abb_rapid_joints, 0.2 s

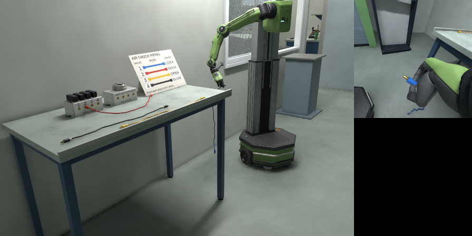R joints -57 52 61 36 79, 63 -521 796, 3 34 -94, 95 -31 -8, 3, tips 18 34 106, 19 58 107, 6 45 63, -11 43 55. Torso joints 827. Base. Camera 2125 -1669 1343, -89 32 -32, 35 94 -4
MoveAbsJ [-57.1,52.2,60.5,35.9,78.9], vmax, fine, tool0;
g_MoveTo 3.4;
Set_thumb [18.4,33.5,106.2];
Set_index [18.5,58.5,107.2];
Set_middle [6.1,45.3,62.7];
Set_ring [-10.7,43.2,55.2];
Set_torso [827.0];
Set_base [0.0,0.0,0.0];

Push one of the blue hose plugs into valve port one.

MoveAbsJ [-56.1,51.2,60.0,35.3,77.9], vmax, fine, tool0;
g_MoveTo 0.0;
Set_thumb [19.1,39.4,103.5];
Set_index [19.1,52.9,104.4];
Set_middle [6.1,45.4,62.7];
Set_ring [-10.3,42.7,55.6];
Set_torso [854.9];
Set_base [-0.1,0.0,0.0];
